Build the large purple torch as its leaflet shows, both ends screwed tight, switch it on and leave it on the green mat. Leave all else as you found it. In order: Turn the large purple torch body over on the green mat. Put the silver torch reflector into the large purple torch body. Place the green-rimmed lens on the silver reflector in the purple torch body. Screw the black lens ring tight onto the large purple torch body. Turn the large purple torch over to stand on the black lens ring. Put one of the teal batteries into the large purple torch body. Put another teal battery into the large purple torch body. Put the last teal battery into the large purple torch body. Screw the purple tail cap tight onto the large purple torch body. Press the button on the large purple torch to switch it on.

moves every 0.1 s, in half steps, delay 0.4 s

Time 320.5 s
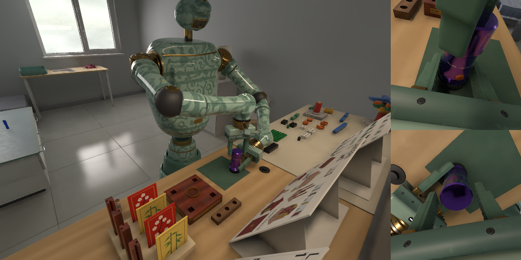C527 R551617415499600500406499465056e487548384 L552632413428537442437500578044e598584511

R500498500500402500500
R500498500500402500500
R498498500502402500500
R498498500502400500500
R500500500500400500500
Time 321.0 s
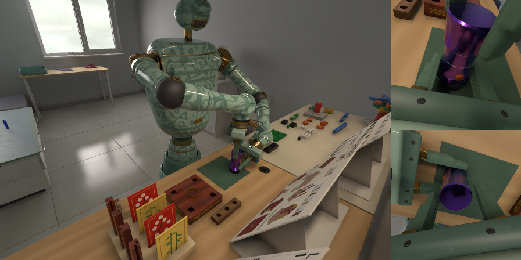C527 R551617415499600500476499403056e488541383 L552632413428537442437500578044e598584511

R500500500500400500500
R500498500502402500500
R500498500502400500500
R500498500500402500500
R500498500500402500500
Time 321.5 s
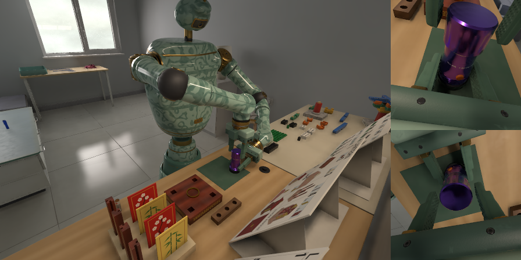C527 R550617415500600500566500425056e490535384 L552632413428537442437500578044e598584511

R500498500502400500500
R500500500500400500500
R502500500500400500500
R502498502500402500500
R500498502500408500500
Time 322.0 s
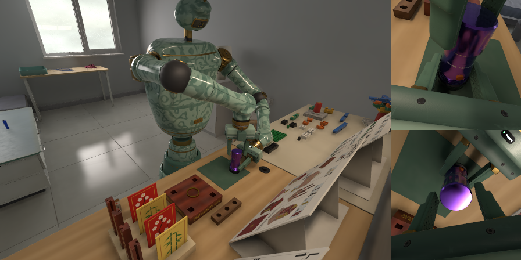C527 R551617414500600500599500511056e492530385 L552632413428537442437500578044e598584511

R498500502500442500500
hold
R500498500
R500498500500500500460
R500498500500500500460
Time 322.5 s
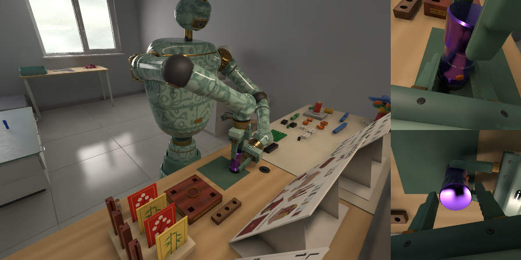C527 R551617415500600500553500585056e493526386 L552632413428537442437500578044e598584511

R500500502500502500460
R498500500500502500490
R498500500500500500490
R498500500500500500490
hold
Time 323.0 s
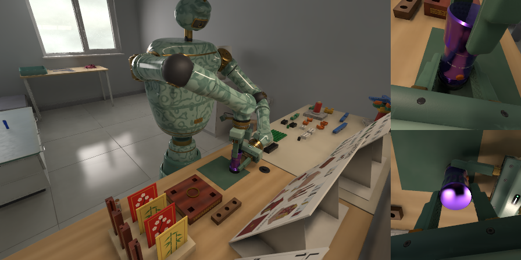C527 R551617415500600500551500586044e494526386 L552632413428537442437500578044e598584511

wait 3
R500500500500542502500
R498500500500586502500
R498500502500598500500
R498500502500598500500
R498500502502600500500
R498500502502600500500
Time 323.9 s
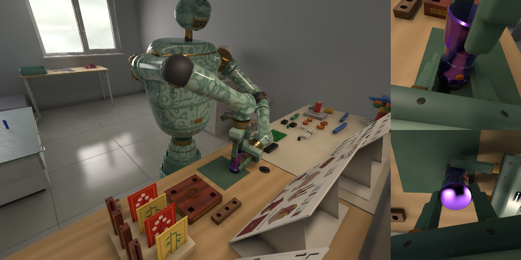C527 R551617415500600500562500579044e493526386 L552632413428537442437500578044e598584510

R498500502500600500500
R500500502500598500500e489524493
R500500502500598498500
R500500502500600498500
R500500502500598498500
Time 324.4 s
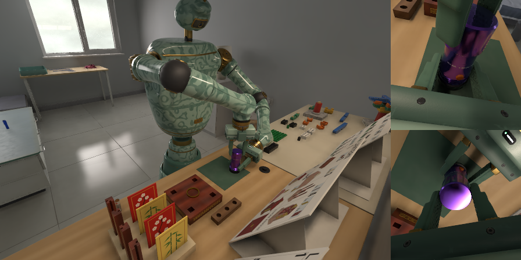C527 R551617414500600500600500494044e492530385 L552632413428537442437500578044e598584511

R500500502500600500500
R500500502500600500500
R500500502500600498500
R500500502500598498500
R502500500500598500500
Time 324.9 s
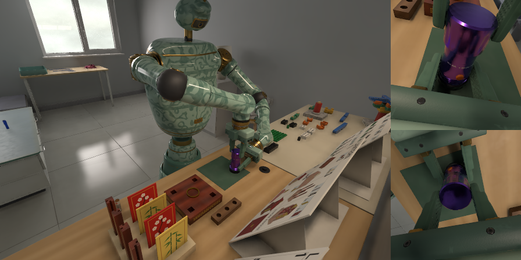C527 R550617415500600500552500415044e489536384 L552632413428537442437500578044e598584511

R502500500500600500500
R502500500500600500500
R502500500498598500500
R500500500498598500500
R500500500498598498500
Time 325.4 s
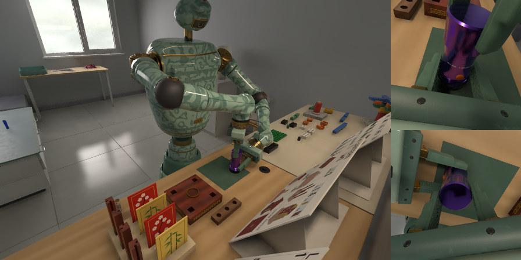C527 R550617415500600501460501408044e488542383 L552632413428537442437500578044e598584511

R500500500498600500500
R502500498500600500500
R502500498500600500500
R500500498500600500500
R500500500498598500500
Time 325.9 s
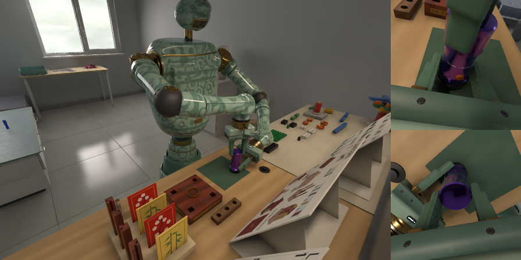C527 R551617415501600500402501480044e486549383 L552632412428537442437500578044e598584511

R500500500498600500500
R500500498500592500500
R500500498500554500500
R500500500500518500500
hold
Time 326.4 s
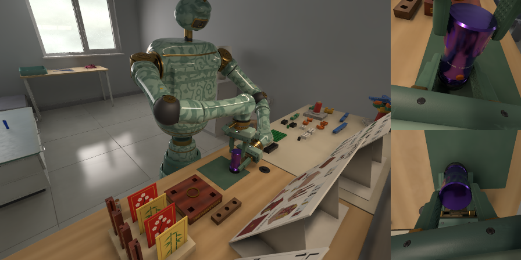C527 R551617415500600500428500570044e485556385 L552632412428537442437500578044e598584510

hold
R500500500498500500515
R500500500500500500512
hold
hold
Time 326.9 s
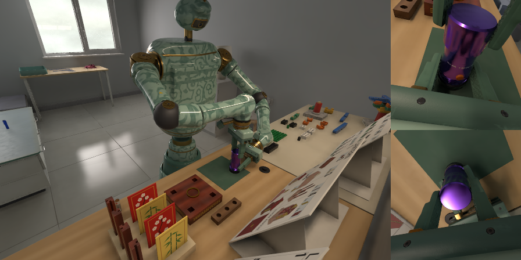C527 R551617415500600500466500594044e484560386 L552632412428537442437499578044e598584510

R498498502500476500500
R498498502500436500500
R500498502500408498500
R500500502500400498500
R498500502500400500500
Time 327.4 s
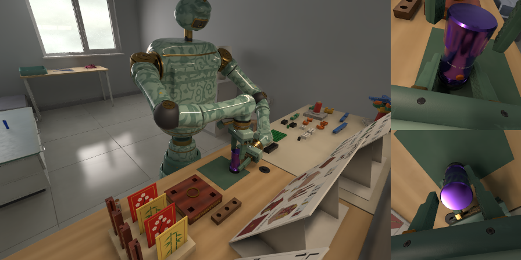C527 R551617415500600500466500594056e484560386 L551632412428537442437500578044e598584511

R498498502500402500500
R500498502500400500500
R498498502500400500500
R498498500500400500500
R498498500502400500500
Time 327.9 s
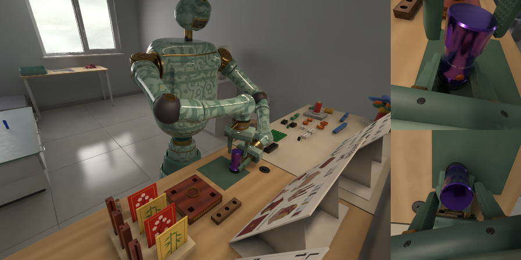C527 R551618415500600500408500540056e485553384 L551632413428537442437500578044e598584511

R500498500502400500500
R500498502500402500500
R498498502500400498500
R498498500502402498500
R498500498500402500500
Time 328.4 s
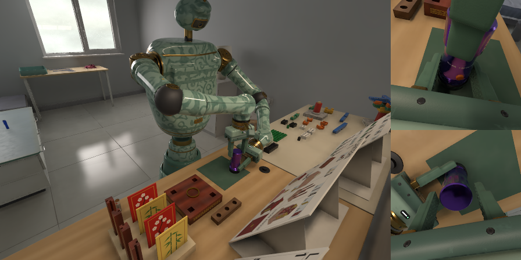C527 R551617415500600501415500447056e487546383 L551632413428537442437500578044e598584511

R500500500500400500500
R500498500500400500500
R498498500500402500500
R498498500502402500500
R500500500502400500500
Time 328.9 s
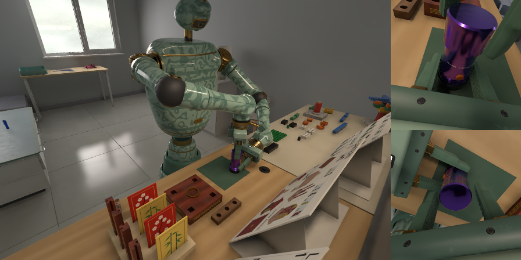C527 R550617415500600501495501400056e489539383 L552632413428537442437500578044e598584511

R502498500500400500500
R500498500500400500500
R500498500500400500500
R500500500502402500500
R500500500502400500500
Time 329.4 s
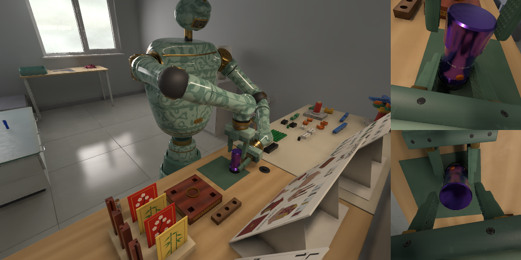C527 R550617415499600501579501439056e491533384 L552632413428537442437500578044e598584511

R500498500500400500500
R500498500500402500500
R502498502500400500500
R500500502500424500500
R500498500500464500500
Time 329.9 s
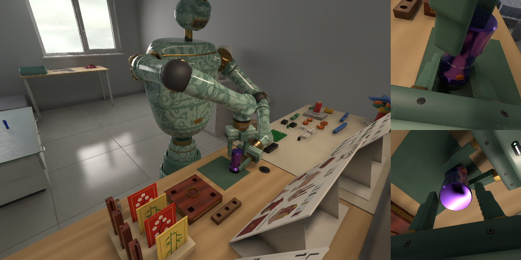C527 R551617414499600500595501530056e493529386 L552632413428537442437500578044e598584511

R498498500
hold
R500500502500502500460
R500500500500502500460
R498500500500500500460
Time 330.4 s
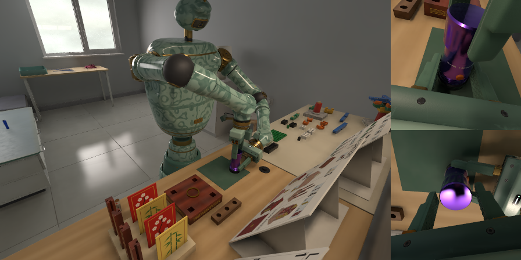C527 R551617415500600500550501586056e494526387 L552632413428537442437500578044e598584511

R498500500500500500490
R498500500500500500490
R500500500500500500490
hold
hold
hold
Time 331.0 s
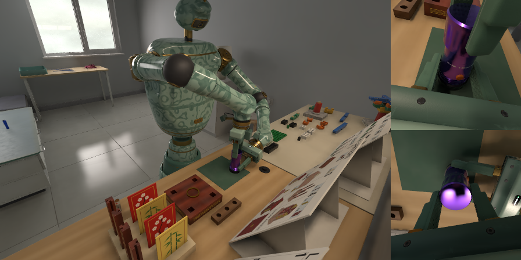C527 R551617415500600500550500586044e494526387 L552632413428537442437500578044e598584511

hold
R498500500500546500500
R498500500500590500500
R498500500498602500500
R498500500498604500500
R498500500498604498500
R498500500498604498500
R498500500498606500500e494524496
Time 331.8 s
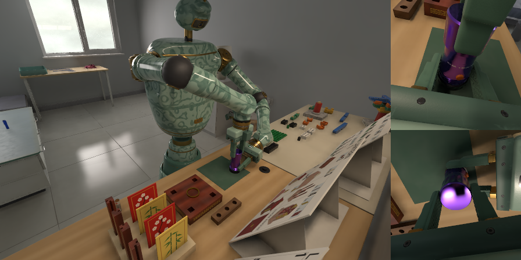C527 R551617415499600500583501556044e493527386 L552632413428537442437500578044e598584511

R500500502498604500500
R500500502498604500500
R500500502498604500500
R500500502498606500500
R500500502498606500500
